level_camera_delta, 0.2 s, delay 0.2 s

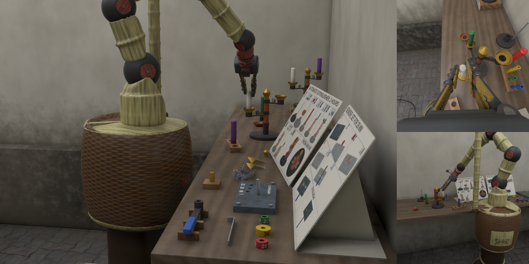R 211 283 2059, 14 76 64, 97 0 -22, 20. Camera 499, 0 22 98, 100 1 0

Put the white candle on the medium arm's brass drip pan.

R499501500500500500512
